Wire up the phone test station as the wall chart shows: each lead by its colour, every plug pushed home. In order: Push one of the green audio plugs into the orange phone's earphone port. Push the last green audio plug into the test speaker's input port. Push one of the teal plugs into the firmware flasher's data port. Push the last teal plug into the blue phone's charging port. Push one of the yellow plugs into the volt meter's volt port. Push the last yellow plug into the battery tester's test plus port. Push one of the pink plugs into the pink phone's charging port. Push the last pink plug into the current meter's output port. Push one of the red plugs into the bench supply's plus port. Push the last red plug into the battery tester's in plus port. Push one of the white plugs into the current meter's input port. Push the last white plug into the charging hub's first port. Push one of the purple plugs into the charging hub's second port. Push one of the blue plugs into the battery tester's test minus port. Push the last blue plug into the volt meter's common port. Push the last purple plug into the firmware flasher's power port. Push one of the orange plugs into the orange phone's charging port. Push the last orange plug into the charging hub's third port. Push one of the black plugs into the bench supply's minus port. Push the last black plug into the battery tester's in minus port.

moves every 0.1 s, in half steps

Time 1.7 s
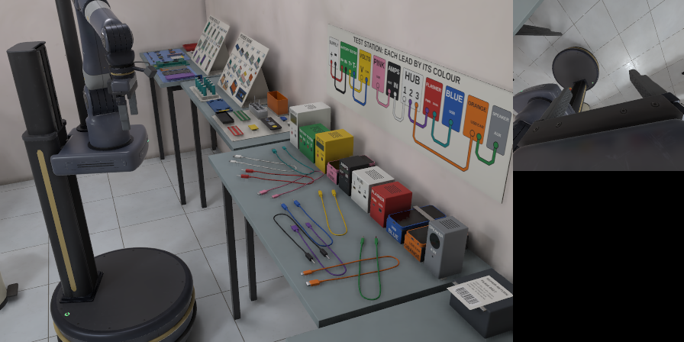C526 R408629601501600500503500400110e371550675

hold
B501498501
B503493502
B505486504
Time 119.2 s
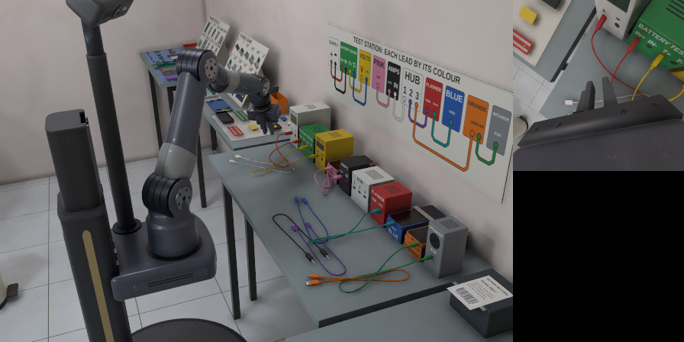C526 R506684703513590541596500471017e457594614

R452500487498432501500
R455498487498432501500
R453498488500432500500
R452498487500432500500
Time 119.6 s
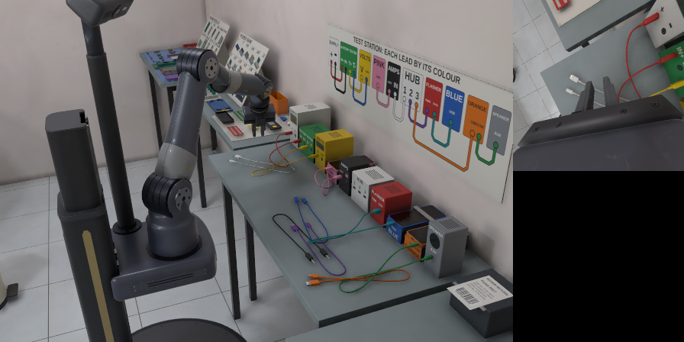C526 R496684701491590542598500521020e458594612

R451500488498432501500
R451500488498434501500
R448498487498434501500
R444500485500434500500
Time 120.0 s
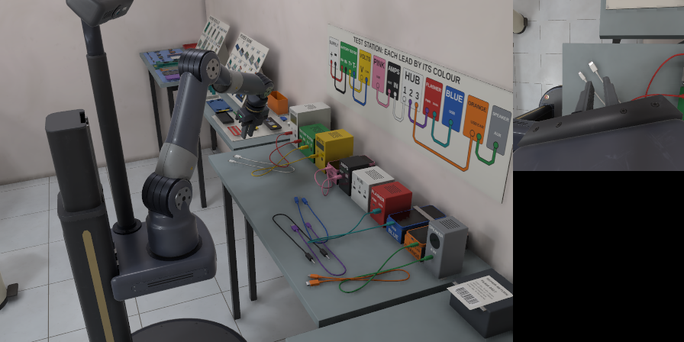C526 R485684699472591532575500566020e459595615

R442506486500438500500
R447524485498450501503
R455548487498470501500
R471554490501486502500
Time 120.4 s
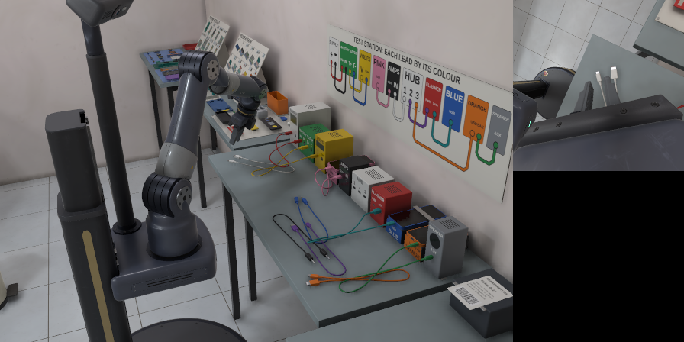C526 R473690696463591519547501588023e458597619

R487540494
R498524497
hold
hold
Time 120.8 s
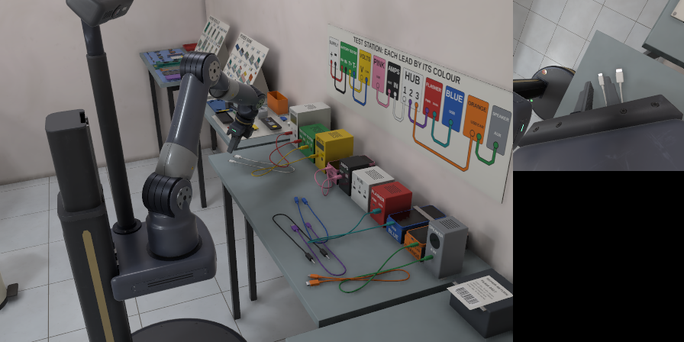C526 R472696696462590519545500589023e458599621

hold
R500510500500502500500
R498524501500504500500
R498534501500508500500
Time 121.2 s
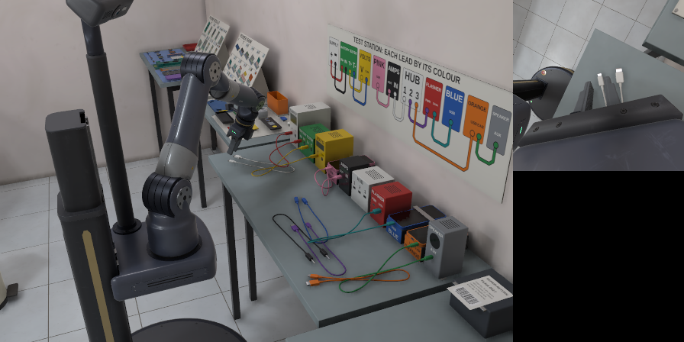C526 R472698696462590519546500589023e459599622

R498536501500508500500
R498536501
R499530498
R499520498
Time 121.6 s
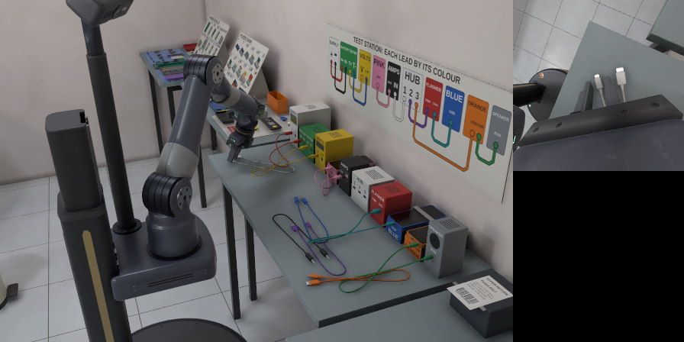C526 R471706696463590521549501587023e460602624

R499510498
R499504498
hold
R499504498500502500477
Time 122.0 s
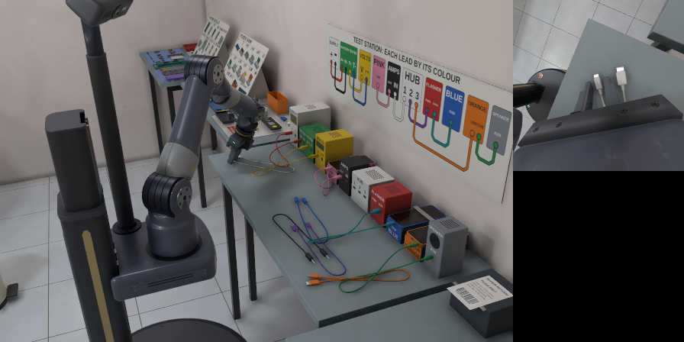C526 R472707696463590521549500587022e460602625

hold
hold
hold
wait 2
R500490496
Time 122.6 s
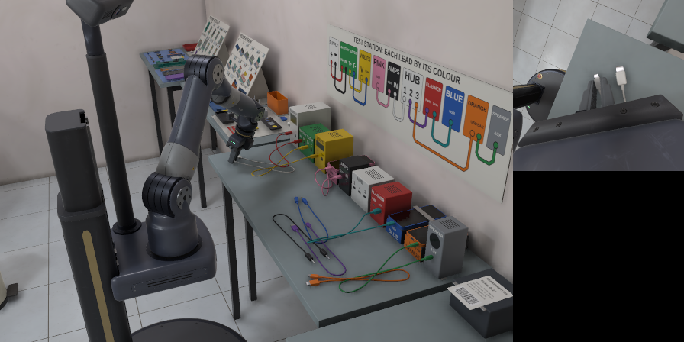C526 R472707697463590522550500587011e460602625

R501470495
R506436494
R512414488500502500500
R533428469499512498500
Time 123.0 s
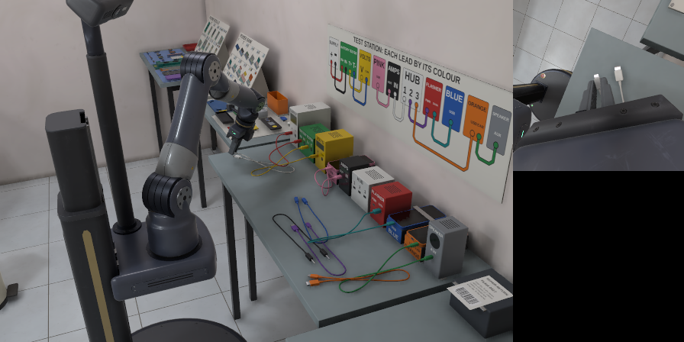C526 R473696695463590522551500586011e458598619

R552458450500524500500
R559482443500534500500
R559492443500540500500
R556498446500542500500
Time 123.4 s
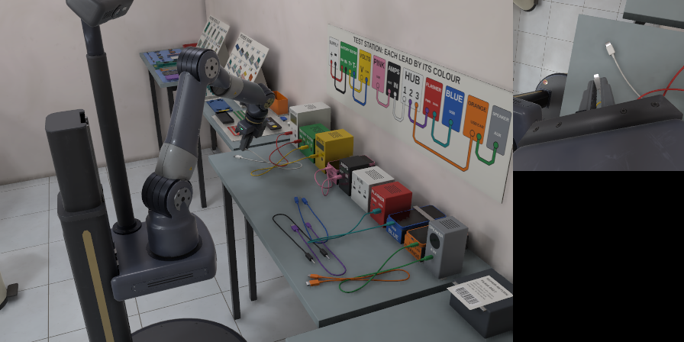C526 R485690684469590530570500572011e459593609

R556500446500544500500
R554498447499548498500
R551498449499548498500
R550498451499548498500
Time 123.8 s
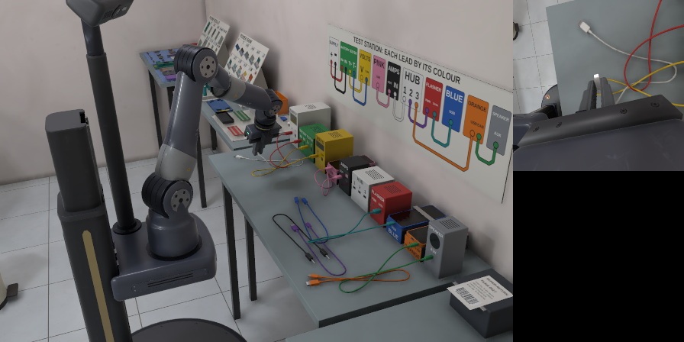C526 R497690673481591538590500544011e458589600

R552498450500550500500
R550498451500550500500
R550500451499550498500
R549498454499550498500
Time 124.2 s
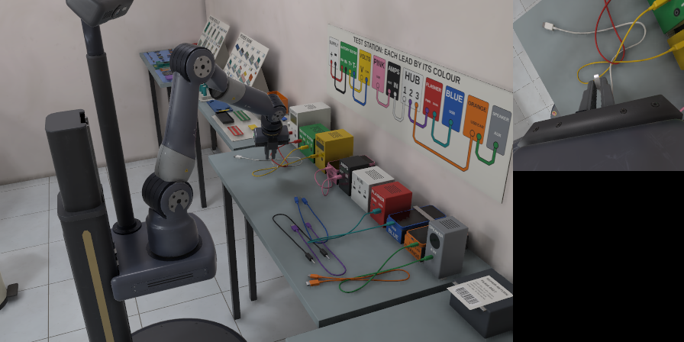C526 R509690663497591542600500507011e456587594

R548498452500550500500
R548498452500548500500
R549498454499550498500
R549498454499550498500
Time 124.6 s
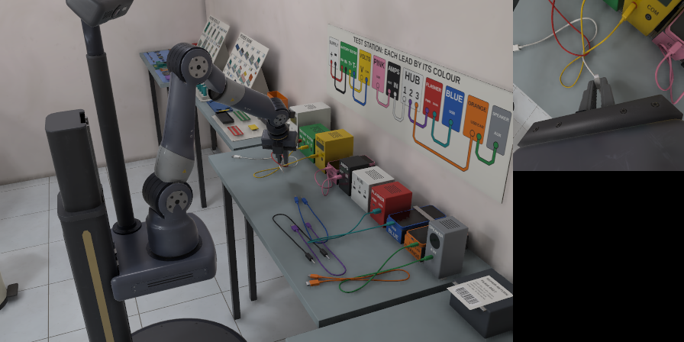C526 R520689653513591540595500469011e455586590

R548498452499550498500
R550498451500550500500
R553498452500548500500
R554498449499546498500
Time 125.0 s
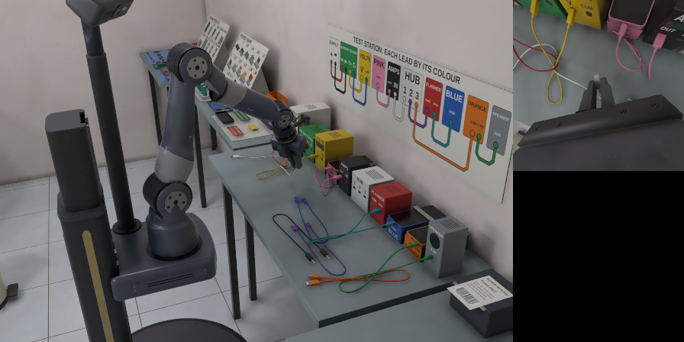C526 R531689642526591533577501437011e456586588

R554498449499546498500
R555498448500546500500
R557498447500544500500
R561502447499542498500
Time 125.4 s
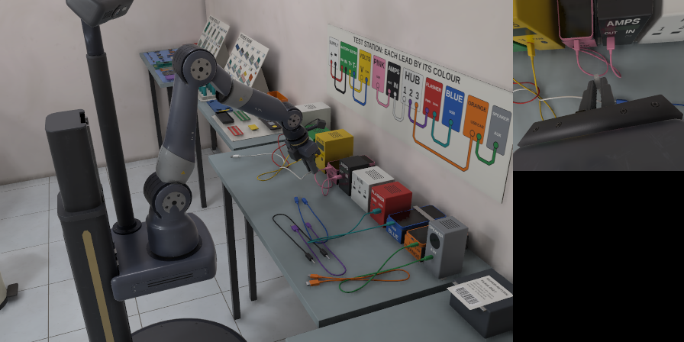C526 R543689631535591522552501414011e459587588

R565506449499538498500
R568518466500526500500
R563528485500512500500
R547528497
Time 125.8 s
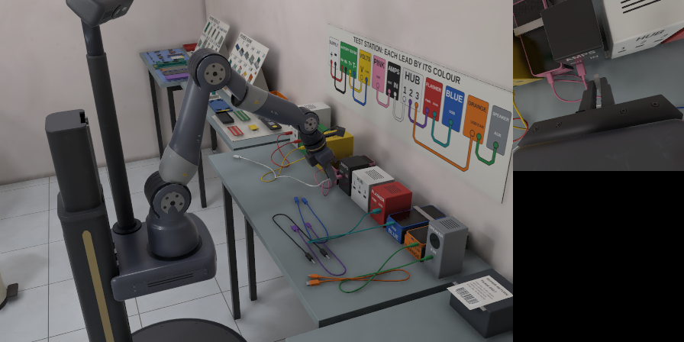C526 R558693624539591514534500406011e469591589

R527518502
R511508503
hold
hold
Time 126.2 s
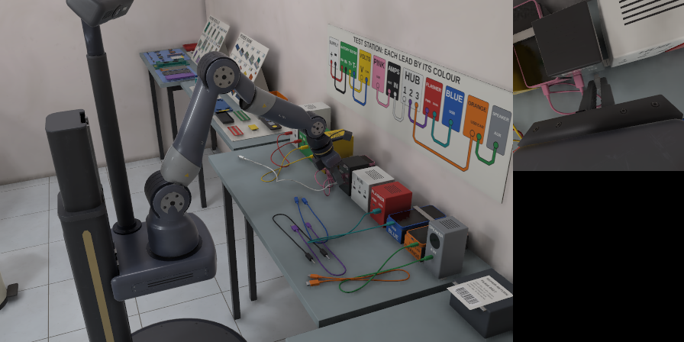C526 R561696624539591514533500406011e473593591

hold
hold
hold
R498498501
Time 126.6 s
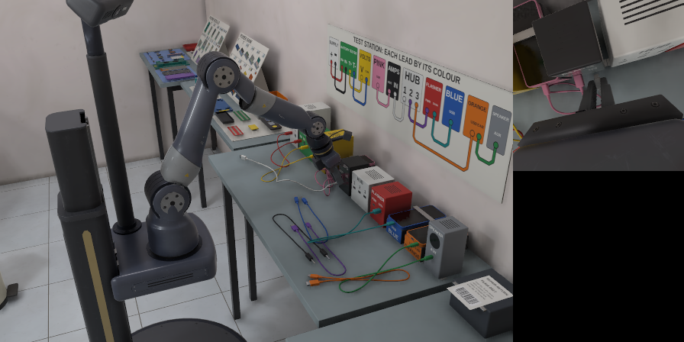C526 R561696624539591514533500406011e473593591

hold
hold
hold
hold
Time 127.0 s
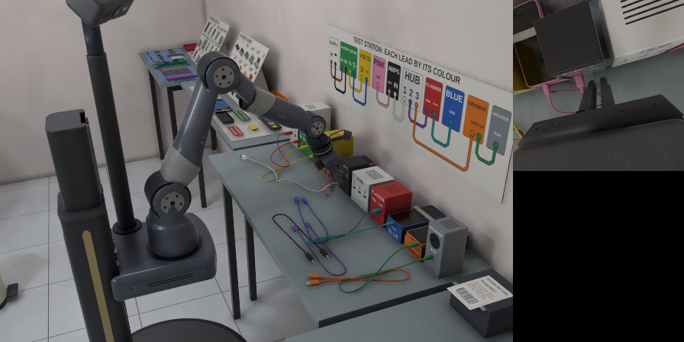C526 R561696624539591514533500406011e473593591

R504498500
R509498499501502497500
R513500502
R514500503501500497500
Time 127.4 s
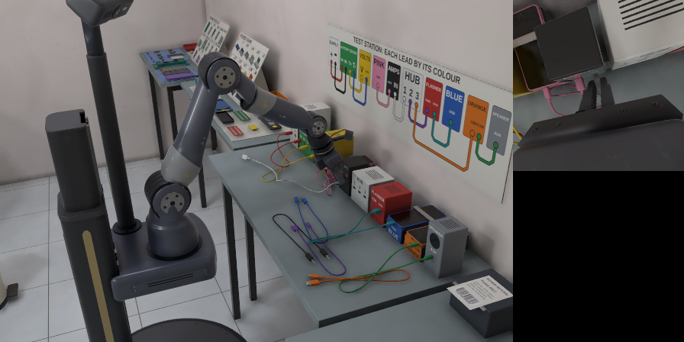C526 R563696625540590514533500405011e474594591

R517500506503500493500
R524500509504500491500
R523498507500500500500
R516496504496500509500
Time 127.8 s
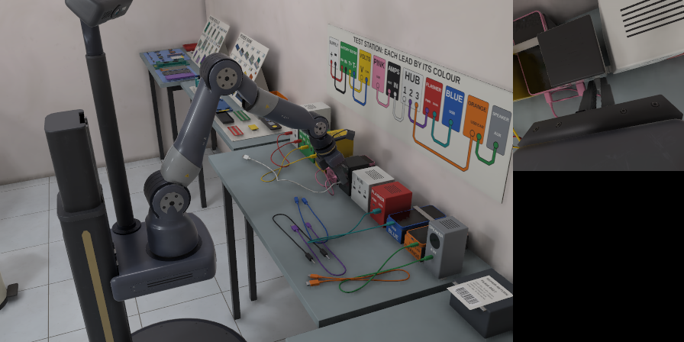C526 R565696625540590514533500405011e476595592

R516498504498500501500
R516498504504500491500
R516498504504500488500
hold
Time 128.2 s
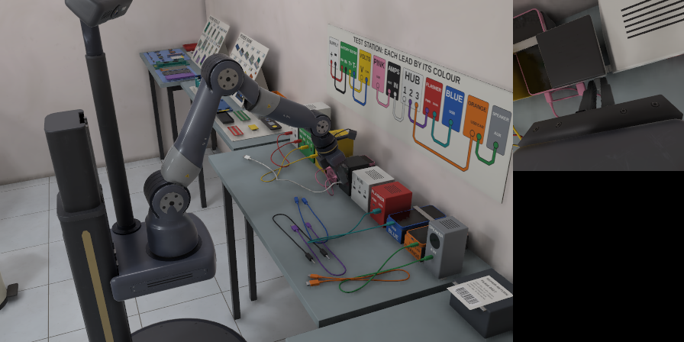C526 R565696626539591514533500405011e476595592

hold
R516498504
hold
R508498502
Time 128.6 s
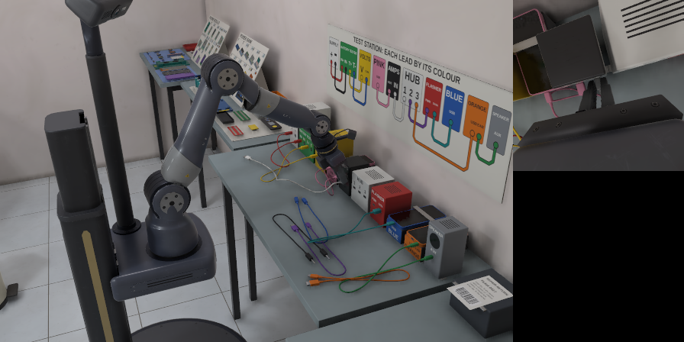C526 R565696626539591514533500405011e476595592

R499498498
R496498498
R496498498
hold
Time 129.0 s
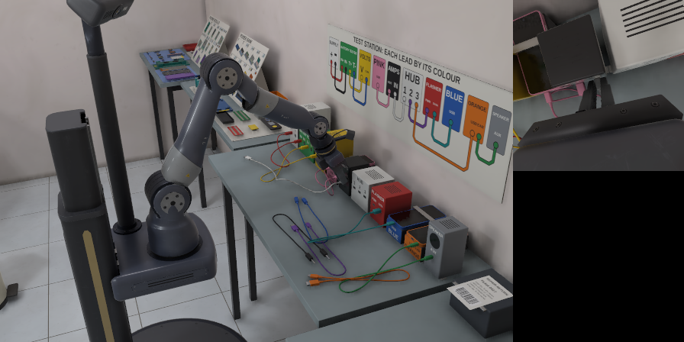C526 R565696625542590514533500405011e475594591

hold
R496498498500500500510
R496498498500500500507
hold
hold
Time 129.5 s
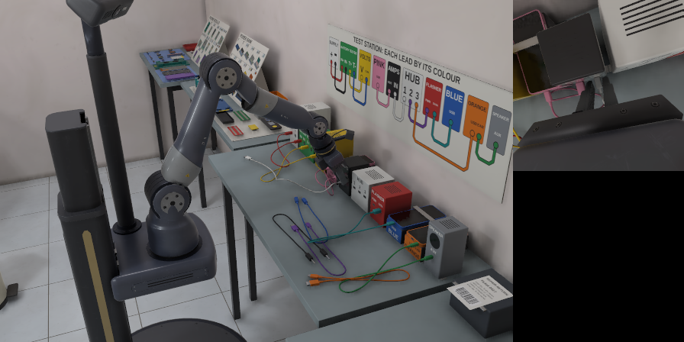C526 R564696625542590514533500405018e475594591

R499494498
R496478498
R489462502500498500500
R470446516500492500500
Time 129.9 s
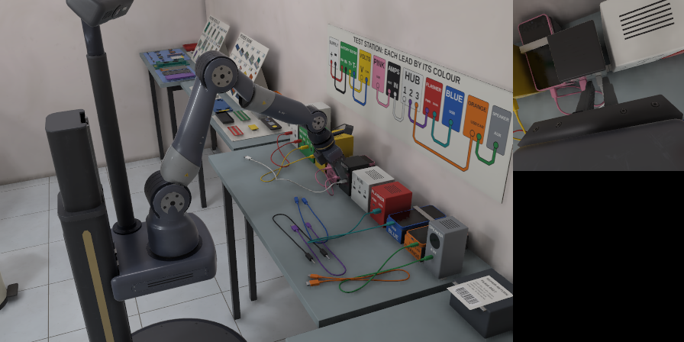C526 R563690626542590515534500406018e472592590

R451444534500486500500
R439464553500472500500
R433488563501460502500
R434498565501454502500
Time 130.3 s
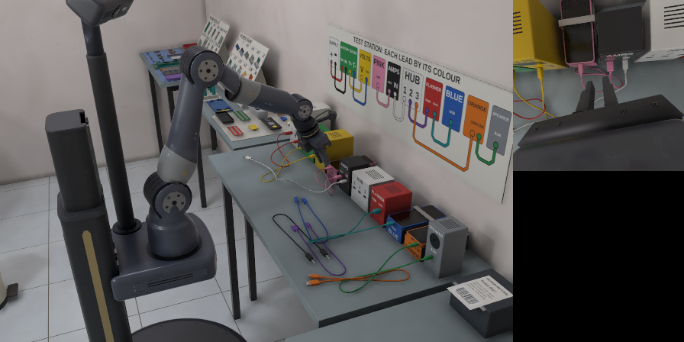C526 R549684638537590524554500416018e463588590

R435500562500452500503
R436500561498450501500
R440500559499450503500
R442500558501448502500
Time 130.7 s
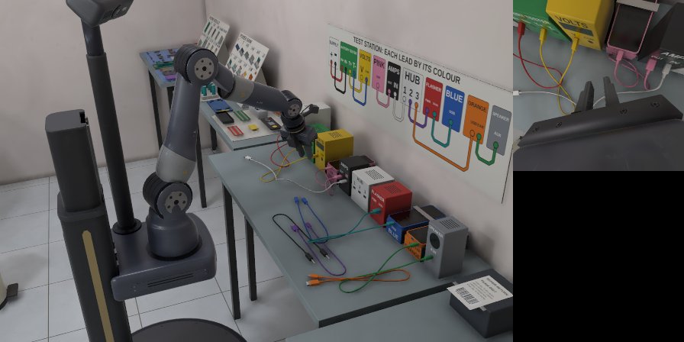C526 R536684652525590535582500442021e459588591

R443500557501446502500
R442498556501446502500
R442498556500448500500
R441500557500446500500
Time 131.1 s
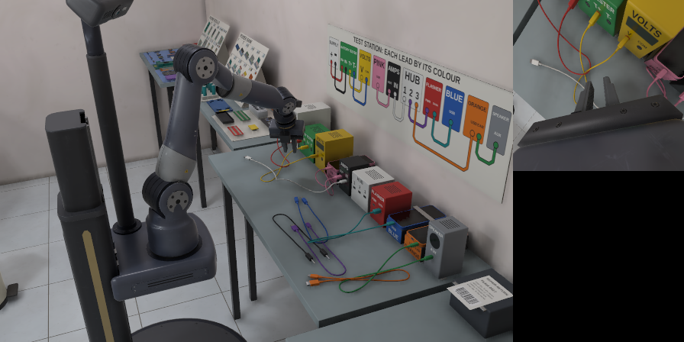C526 R523684664509590542598499479021e459588594

R444500554501446502503
R445498556501446502500
R442498558500448500500
R440500559498448501500
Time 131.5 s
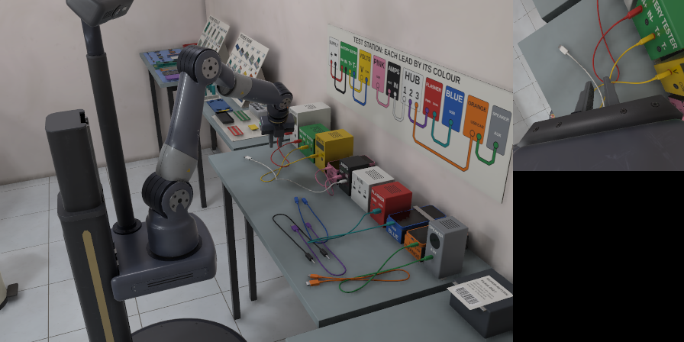C526 R511684677492590542598500519021e460590600

R440498559498450501504
R436498561501450502500
R435500562501452502500
R436504564500456500500
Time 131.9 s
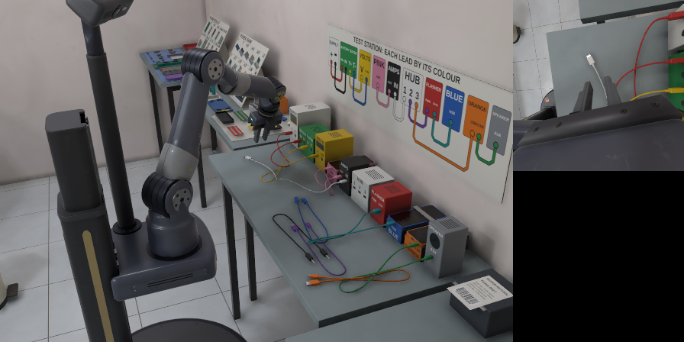C526 R497684691477591536584500554025e462594609

R438516563500462500500
R452540545500476500500
R470554527503490501500
R486546511503498501500
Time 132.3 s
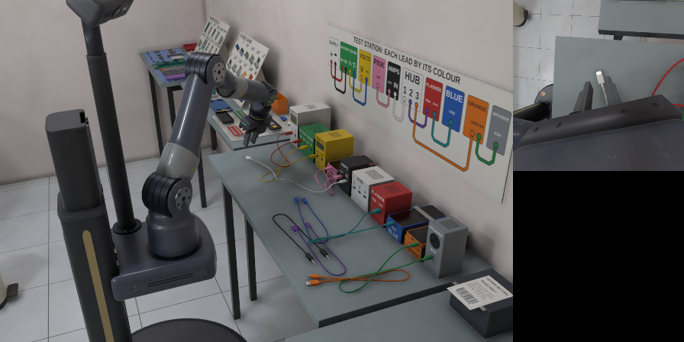C526 R488693700472590532575500566025e462599619

R497530502
R501514497500500500500
R501502497
hold
hold
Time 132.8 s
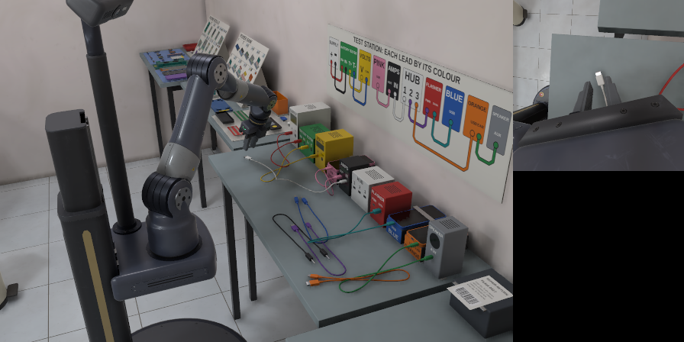C526 R488696701472590532575500566025e463600620

R499510498
R497522499
R496532500500498500500
R497536499
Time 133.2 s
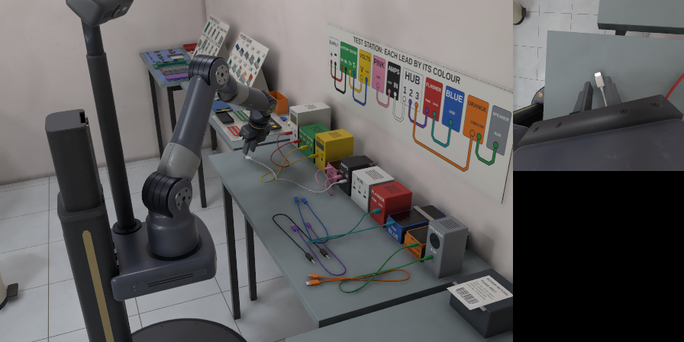C526 R487702701471591532574500567025e464602622

R499536498
R499528498
R499518498
R499510498
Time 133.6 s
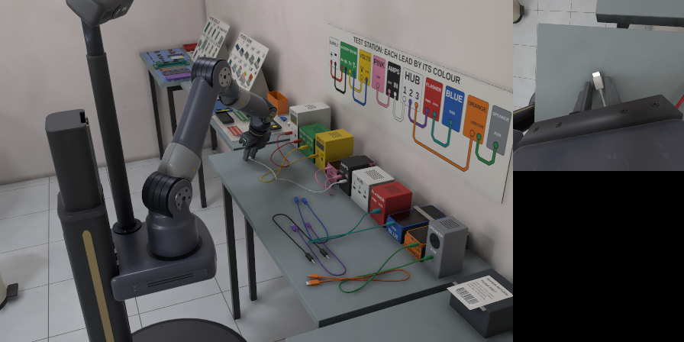C526 R487707701471590532574500567025e465604625

hold
hold
R499504498500500500475
hold
hold
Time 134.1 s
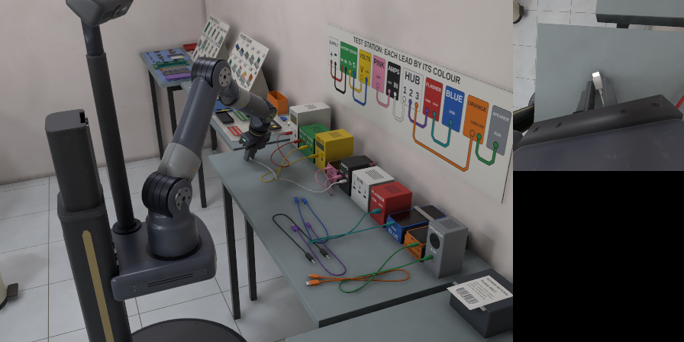C526 R487707701472590532575500567015e465604625

hold
hold
hold
R501488497
R502470496
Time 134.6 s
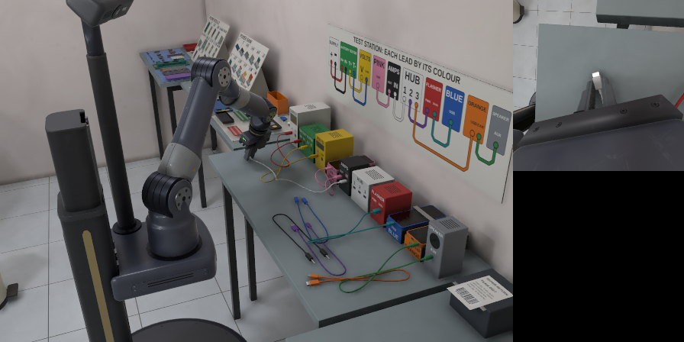C526 R487706701471590532574500567015e465604624

R504438495
R509418488500502500500
R525430464500510500500
R541456440500518500500
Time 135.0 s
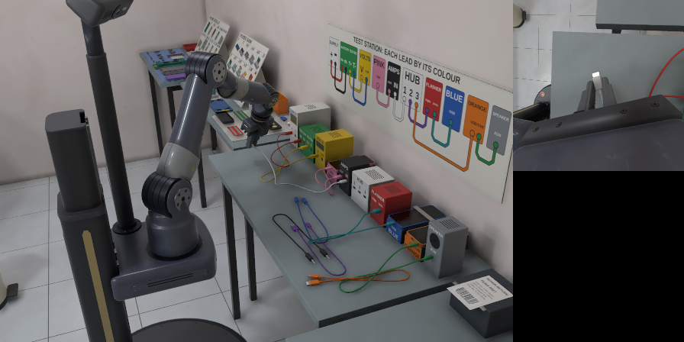C526 R491692696473590533578500563015e463598617

R548480432500528500500
R548492432500534500500
R548498432500536500500
R547498435499538498500
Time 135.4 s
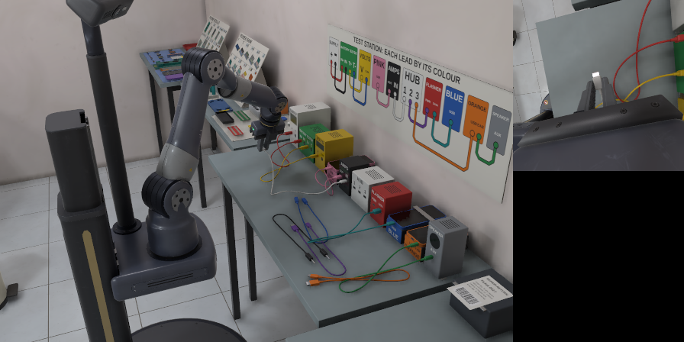C526 R502690681482590539591500541015e462593607

R545498436497540499500
R545498436497542499500
R545498438500542500500
R543498439500542500500
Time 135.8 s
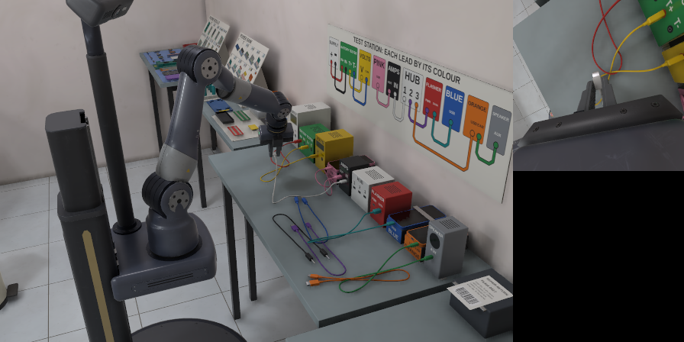C526 R512690668495590542599501511015e461590598

R543498439499542498500
R543498439499544498500
R542498442500544500500
R542500442500544500500
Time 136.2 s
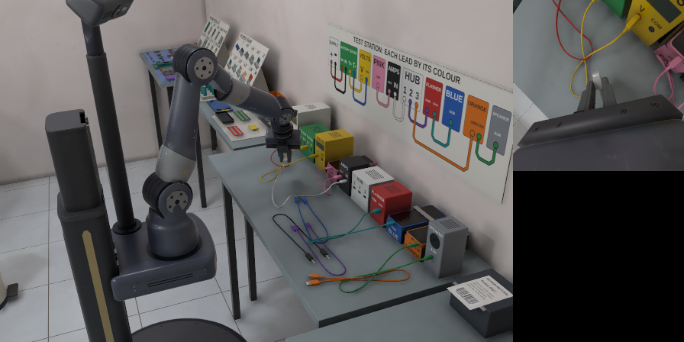C526 R522690655509591541597501478015e459588593

R544498441499546498500
R542498442499544498500
R544498441500544500500
R543498439500542500500
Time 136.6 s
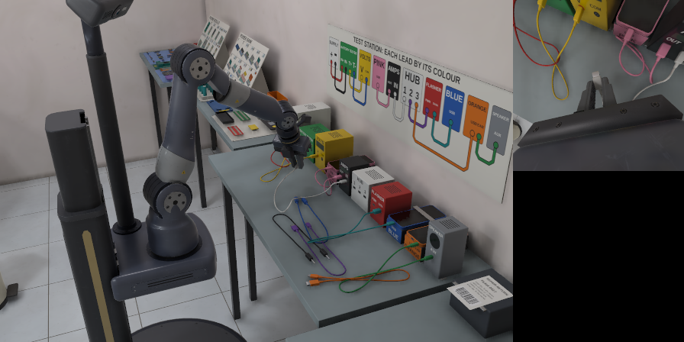C526 R531690642522591536585501447015e457587589

R543498439497542499500
R544498441497542499500
R546498440500542500500
R546498437500542500500
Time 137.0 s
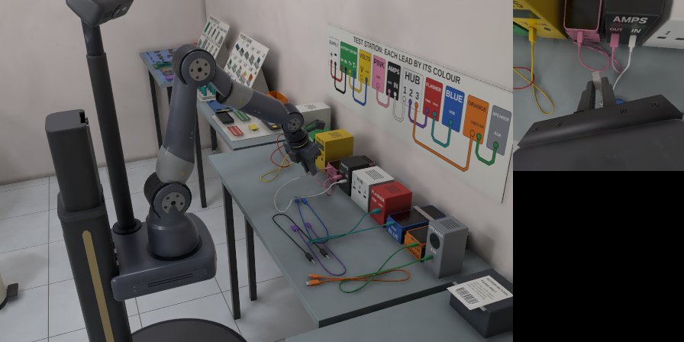C526 R541689629532591527564501423015e458586586

R547498435500538500500
R549498434499538498500
R553502436499536498500
R557506440500532500500
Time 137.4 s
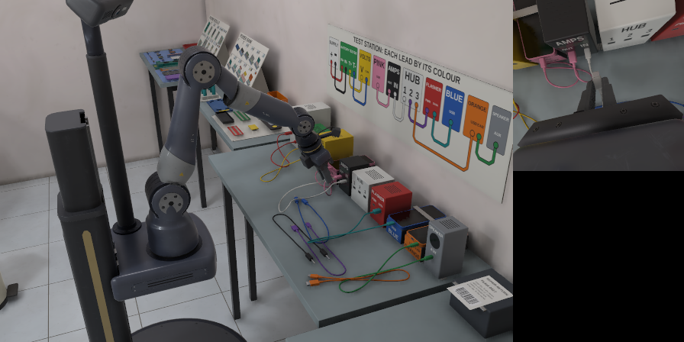C526 R553690615538591517540501408015e462587584

R560520460498520501500
R559528481
R543526498499502498500
R525518503
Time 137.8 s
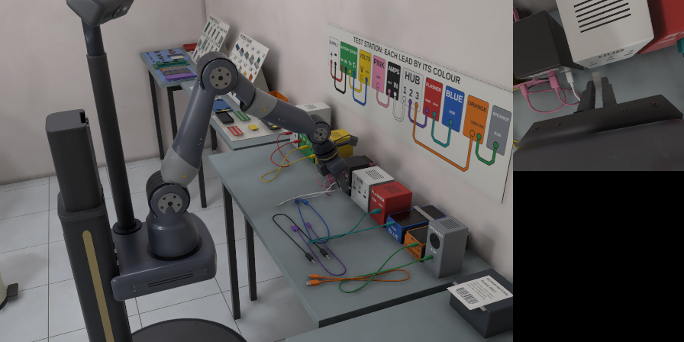C526 R564695611539591514534500406015e473592585

R509508504
hold
hold
R503498501
R509498504
